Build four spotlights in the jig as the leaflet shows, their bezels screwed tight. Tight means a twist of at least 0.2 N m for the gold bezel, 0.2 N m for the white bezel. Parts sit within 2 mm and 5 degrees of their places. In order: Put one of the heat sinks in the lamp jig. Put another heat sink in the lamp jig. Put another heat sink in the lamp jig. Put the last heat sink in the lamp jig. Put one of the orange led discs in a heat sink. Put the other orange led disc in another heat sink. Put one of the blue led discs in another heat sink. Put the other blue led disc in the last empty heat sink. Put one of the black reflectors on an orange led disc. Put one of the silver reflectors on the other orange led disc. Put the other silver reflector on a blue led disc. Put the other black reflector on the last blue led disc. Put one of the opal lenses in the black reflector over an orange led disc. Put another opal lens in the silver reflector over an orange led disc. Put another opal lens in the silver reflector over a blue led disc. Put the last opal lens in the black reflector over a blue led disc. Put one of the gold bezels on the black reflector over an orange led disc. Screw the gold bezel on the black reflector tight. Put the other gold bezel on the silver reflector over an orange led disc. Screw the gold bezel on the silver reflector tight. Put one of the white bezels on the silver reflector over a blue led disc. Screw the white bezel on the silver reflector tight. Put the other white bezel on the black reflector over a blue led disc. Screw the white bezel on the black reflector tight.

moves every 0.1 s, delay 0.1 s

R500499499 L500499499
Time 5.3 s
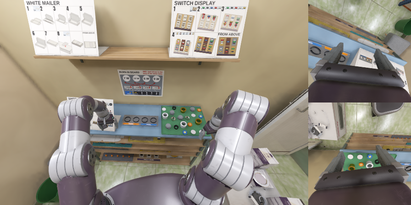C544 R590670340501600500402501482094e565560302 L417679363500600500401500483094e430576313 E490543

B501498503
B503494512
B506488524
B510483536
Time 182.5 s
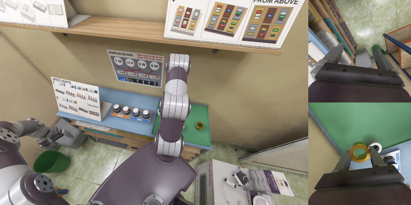C553 R523678381501600501469501405057e517565339 L358677300500600500426500433094e395573265 E458553

R432498497500461501500
R432498498500462501500
R432498498500462501500
R432497498500461502500
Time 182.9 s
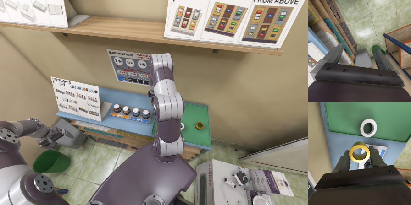C553 R495677381501600500524500403057e500566338 L358677300500600500426500433094e396573265 E458553

R432498497500461502500
R432498498500462501500
R432498497500462501500
R431498498500462501500
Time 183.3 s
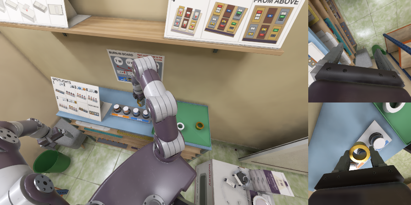C553 R467677381501600500571500430057e485570337 L358677300500600500426500433094e396573265 E458553

R432498498500461501500
R435498498500461501500
R441498498500462502500
R450499498500462502500
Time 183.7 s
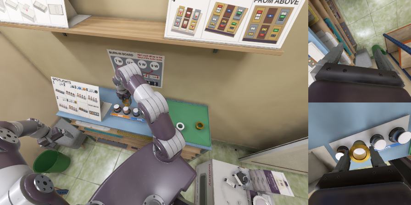C553 R439676381501600500598499478057e471578336 L358677300500600500426500433094e396573265 E458553

R459500498500463501500
R470502498500468501500
R479504499500474501500
R488504499500484501500
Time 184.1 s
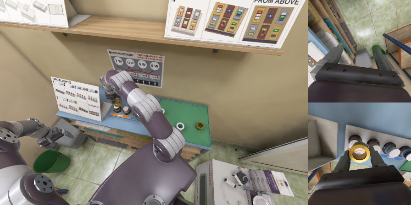C553 R424676380501600500596499527057e464586335 L358677300500600500426500433094e396573265 E458553

R494504499500492501500
R498505499
R501507499
R501505500
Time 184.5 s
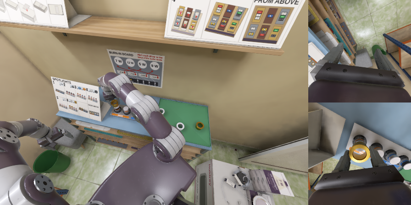C553 R421679380500600500593500537057e463589336 L358677300500600500426500433094e396573265 E458553

R501502500
hold
R501500499
hold
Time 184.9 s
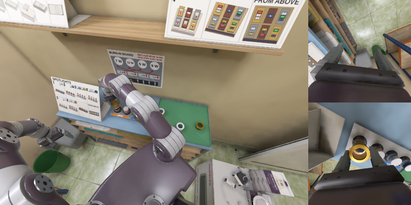C553 R421680380500600500593500537057e463589336 L358677300500600500426500433094e396573265 E458553

hold
hold
hold
hold
R502499499
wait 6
R501500499
R501502499
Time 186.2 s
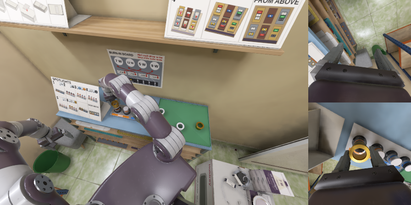C553 R421681380500600500593500537057e463589336 L358677300500600500426500433094e396573265 E458553

R500504498
R500505498
R501505498
R501505499
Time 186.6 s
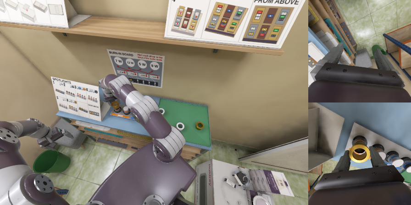C553 R421683380500600500593500537057e463591336 L358677300500600500426500433094e396573265 E458553

R501505499
R501505500
R501505500
R501505499
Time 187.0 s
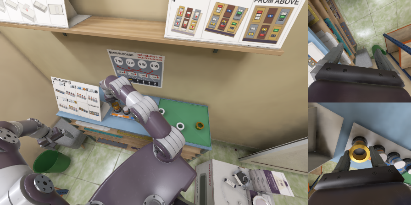C553 R421685380500600500593500537057e462592336 L358677300500600500426500433094e396573265 E458553

R501505499
R501505499
R501505499
R501505499
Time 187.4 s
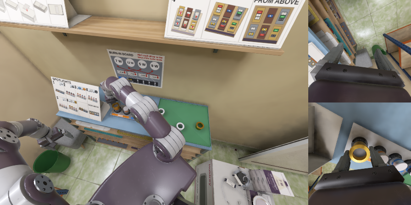C553 R421688380500600500593500537057e462594337 L358677300500600500426500433094e396573265 E458553

R501505499
R501504499
R501503499
R501503499
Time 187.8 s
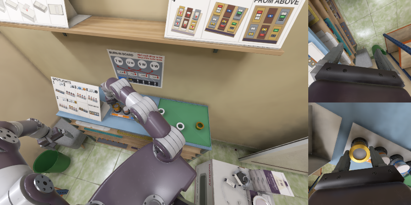C553 R421690380500600500593500537057e462596337 L358677300500600500426500433094e396573265 E458553

hold
hold
R501502500500502500500
R501502500500513500500
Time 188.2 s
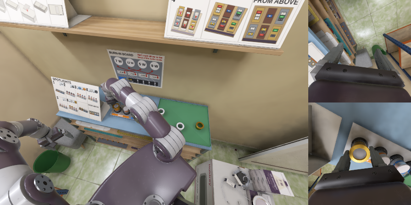C553 R421690380500600501593500537057e461596337 L358677300500600500426500433094e396573265 E458553

R501502499500528500500
R501502499500544501500
R501502499500555501500
R501502499500560500500
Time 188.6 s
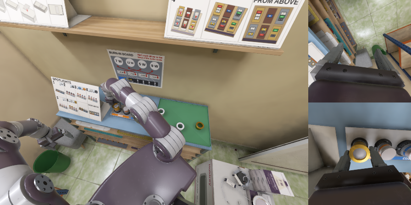C553 R421690380500600501600500491057e461596337 L358677300500600500426500433094e396573265 E458553

R501502499500561500500
R502502499500562500500
R502502499500562501500
R502502499500562500500
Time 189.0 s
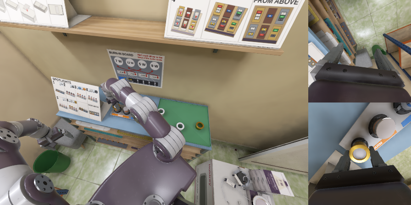C553 R421690380500600501556500417057e461596337 L358677300500600500426500433094e396573265 E458553

R501502499500561500500
R501502500500561500500
R502502500500562500500
R502502500500562500500
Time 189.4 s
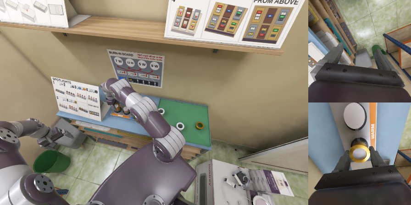C553 R421690380500600500472500404057e461597337 L358677300500600500426500433094e396573265 E458553

R502502499500562500500
R502502499500562499500
R502502499500561499500
R502502499500561499500
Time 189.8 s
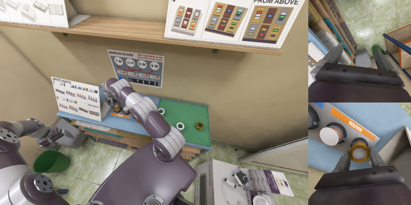C553 R421690380500600500404500472057e462597337 L358677300500600500426500433094e396573265 E458553

R502502499500562500500
R502502499500562500500
R502502499500560499500
R502502499500550499500
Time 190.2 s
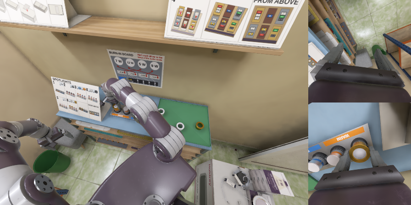C553 R421690380499600501412499547057e462596337 L358677300500600500426500433094e396573265 E458553

R502502499500538499514e498500502 Le499502501
R502502499500522500512
hold
hold
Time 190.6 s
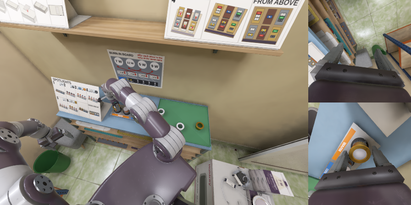C553 R421692380500600501442499581071e461596337 L358677300500600500426500433094e396574265 E458553

R501498499500498500500
R501498499500487500500
R501498499500473500500
R501499499500458500500
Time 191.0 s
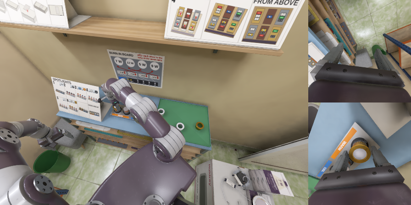C553 R421692380500600501432499573069e461596337 L358677300500600500426500433094e396574265 E458553

R501499499500447500500
R501499500500442500500
R501499500500440500500
R501500499500440500500
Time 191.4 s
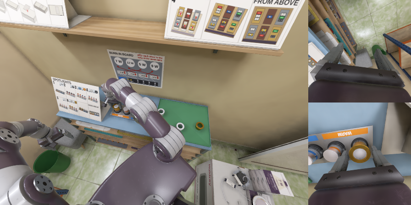C553 R421692380500600501400500495069e461596337 L358677300500600500426500433094e396574265 E458553

R501499499500441500500
R501499499500441500500
R501499499500441500500
R501499499500440500500
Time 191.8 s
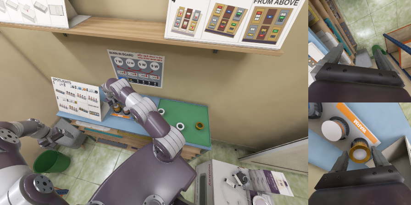C553 R421692380500600501439500421069e461596337 L358677300500600500426500433094e396574265 E458553

R501499499500440500500
R501499499500441500500
R501499499500441500500
R501499500500441500500
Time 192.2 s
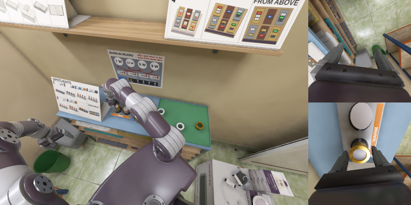C553 R421692380500600500510500400069e461596337 L358677300500600500426500433094e396574265 E458553

R501499500500441500500
R501499500500441500500
R500499499500440501500
R500499499500440501500
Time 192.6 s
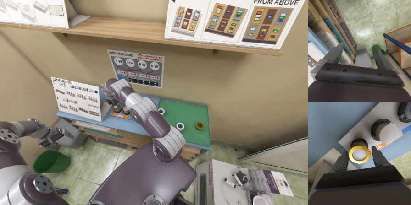C553 R421692380500600500582500443069e461597337 L358677300500600500426500433094e396574265 E458553

R501499499500442500500
R501499499500452500500
R501499499500464501481
R501499500500480501500
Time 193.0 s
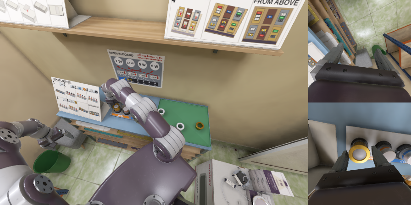C553 R421692380500600500598500521057e461597337 L358677300500600500426500433094e396574265 E458553

hold
R501499500501499500500
hold
R501499499500500500504
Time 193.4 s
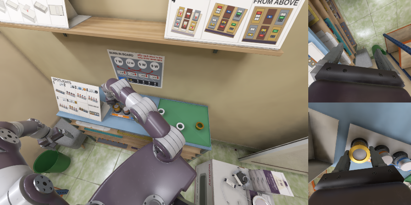C553 R421692380500600500596500527057e461597337 L358677300500600500426500433094e396574265 E458553

hold
hold
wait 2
R501499499500513500500
R501500499500528500500
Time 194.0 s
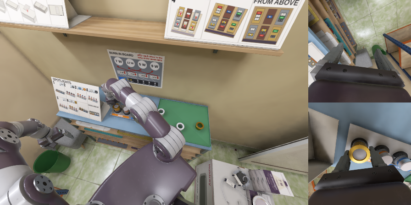C553 R421692380500600500597500525057e461597337 L358677300500600500426500433094e396574265 E458553

R501500500500543500500
R501500500500554500500
R501500500501559500500
R501500500501559500500
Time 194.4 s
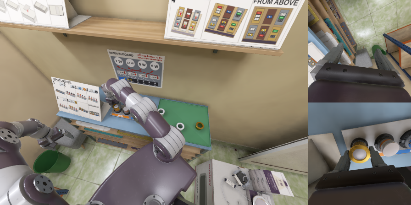C553 R421692380500600500592500460057e461597337 L358677300500600500426500433094e396574265 E458553

R501500500500559500500
R501500500500559500500
R501500500500559500500
R501500499500560500500
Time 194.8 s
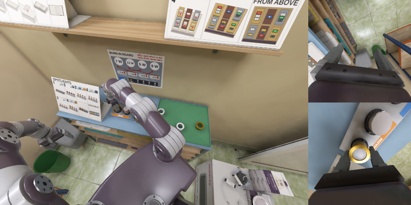C553 R421692380500600500530500405057e461597337 L358677300500600500426500433094e396574265 E458553

R501500499500560500500
R501500499500559500500
R501500500500559500500
R501500499500560500500
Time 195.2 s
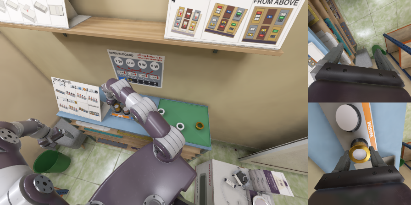C553 R421692380500600500447500415057e461597337 L358677300500600500426500433094e396574265 E458553

R501500499500560500500
R501500499500559500500
R501500499500559500500
R501500499500559500500
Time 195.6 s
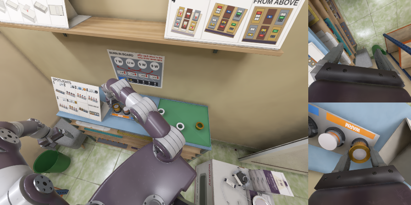C553 R421692380500600501403500475057e461597337 L358677300500600500426500433094e396574265 E458553

R501500499500559500500
R501500499500558500500
R501500499500549500500
R501500499499537500514
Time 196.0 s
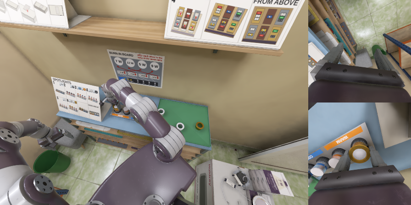C553 R421692380500600501418499557057e461597337 L358677300500600500426500433094e396574265 E458553

R501500499499521500512
hold
hold
R501498500501497500500
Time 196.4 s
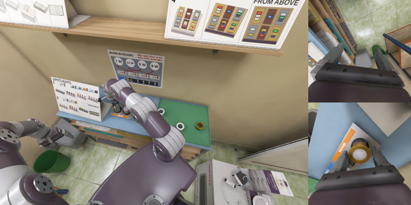C553 R421692380500600500443500582069e461597337 L358677300500600500426500433094e396574265 E458553

R501498500501486500500
R501499499500473500500
R501499499500458500500
R501499499500447500500
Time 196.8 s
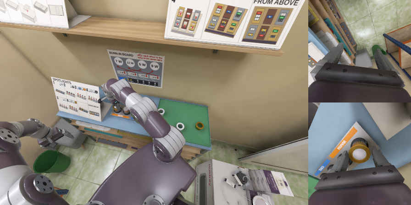C553 R421692380500600500423500564069e461597337 L358677300500600500426500433094e396574265 E458553

R501499499500442500500
R501499499500441500500
R501499499500441500500
R501499499500441500500
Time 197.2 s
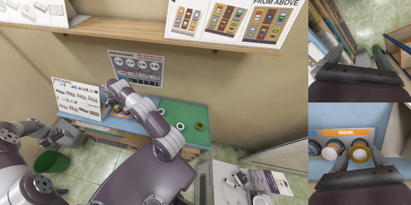C553 R421692380500600501401500485069e461597337 L358677300500600500426500433094e396574265 E458553

R501499499500441500500
R501499500500440500500
R501499500500440500500
R501499499500441500500
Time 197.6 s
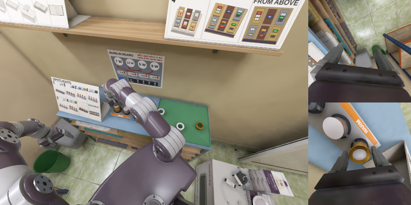C553 R421692380500600501448501415069e461597337 L358677300500600500426500433094e396574265 E458553

R501499499500441500500
R501499499500441500500
R501499499500441500500
R500499499500441500500
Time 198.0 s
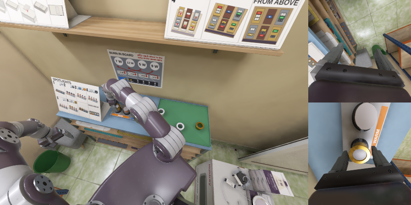C553 R421692380500600500520500402069e461597337 L358677300500600500426500433094e396574265 E458553

R500499500500441500500
R501499500500441500500
R501499499500441501500
R501499499500442501500
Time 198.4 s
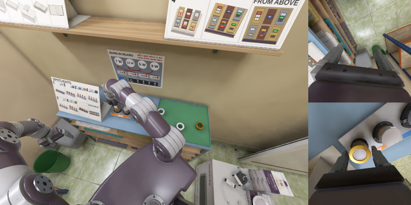C553 R421692380500600500592500461069e461598337 L358677300500600500426500433094e396574265 E458553

R501499499500451500500
R501499500500464500481
R501499500500480500500
hold
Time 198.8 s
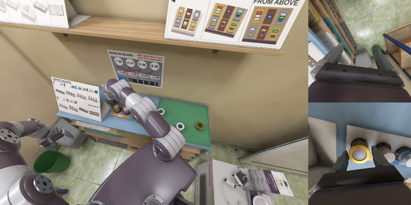C553 R421692380500600500598500520065e461598337 L358677300500600500426500433094e396574265 E458553

hold
hold
hold
R501499499500512500504
R501500499500526500500
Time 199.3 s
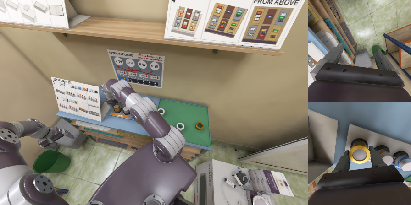C553 R421692380500600500597500526057e461598337 L358677300500600500426500433094e396574265 E458553

R501500499500540500500
R501500499500550500500
R501500499500555500500
R501500499500555500500
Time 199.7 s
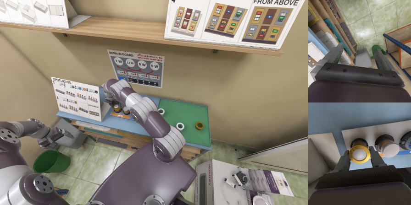C553 R421692380500600500593500463057e461598337 L358677300500600500426500433094e396574265 E458553

R501500499500555500500
R501500499500555500500
R501500499500556499500
R501500499500556499500
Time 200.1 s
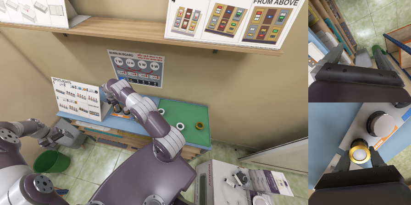C553 R421692380500600500538500408057e461598337 L358677300500600500426500433094e396574265 E458553

R501500499500555500500
R501500500500555500500
R501500500500556500500
R501500500500556500500
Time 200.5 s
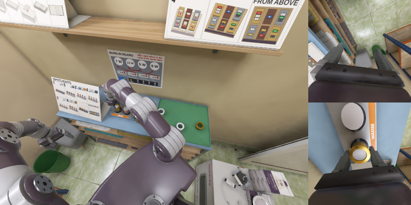C553 R421692380500600500469500405057e461598337 L358677300500600500426500433094e396574265 E458553

R501500500500555500500
R501500500500555500500
R501500500500555500500
R501500500500554500500
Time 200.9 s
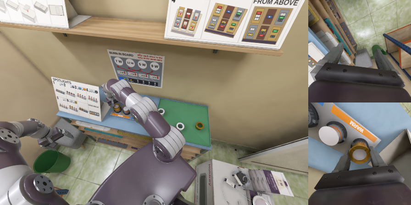C553 R421693380500600500406500466057e462598337 L358677300500600500426500433094e396574265 E458553

R501500500500549500500
R501500500500542499500
R501500500500533500500
R501500499501526500500
